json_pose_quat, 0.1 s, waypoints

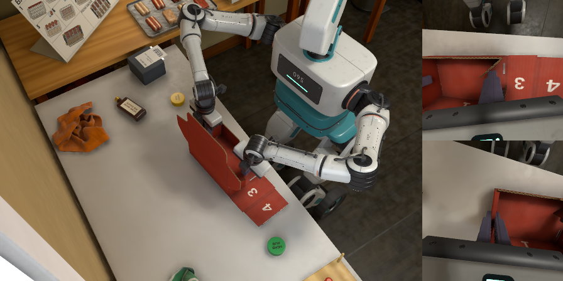R 448 -132 49, 0 0 -100, 1 100 0, 8. L 432 70 33, -7 -23 -97, -12 97 -22, 0. Base. Camera 959 613 1388, -32 -45 -84, -78 62 -3
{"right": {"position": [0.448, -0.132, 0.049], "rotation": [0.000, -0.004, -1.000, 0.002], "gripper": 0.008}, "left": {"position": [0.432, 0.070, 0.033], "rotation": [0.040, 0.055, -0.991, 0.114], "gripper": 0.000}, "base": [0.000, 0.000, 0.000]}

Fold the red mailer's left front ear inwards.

{"right": {"position": [0.449, -0.132, 0.049], "rotation": [0.001, -0.006, -1.000, 0.005], "gripper": 0.000}, "left": {"position": [0.441, 0.096, 0.034], "rotation": [0.042, 0.122, -0.984, 0.122]}, "base": [0.000, 0.000, 0.001]}
